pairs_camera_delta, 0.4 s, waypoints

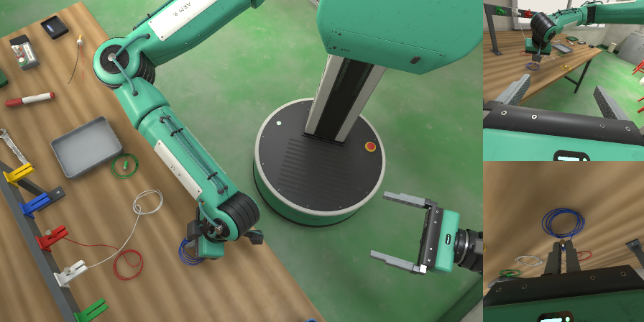R -116 187 814, -50 40 76, 4 89 -45, 9. L 273 123 675, -92 -24 31, 34 -88 33, 110. Camera 871, 1 -41 -91

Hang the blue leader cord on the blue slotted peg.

R: position x=-34 y=-36 z=-49 rotation rx=-21.5 ry=+8.6 rz=+20.8 grip=-9 | L: position x=+0 y=+0 z=+0 rotation rx=-0.1 ry=+0.0 rz=+0.0
